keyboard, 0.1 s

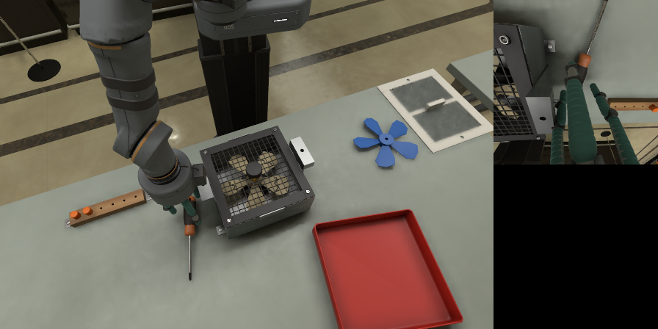R -169 647 254, 2 100 1, -41 1 -91, 66. Base. Camera 687, -4 86 50, 100 4 0

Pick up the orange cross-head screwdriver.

> l2
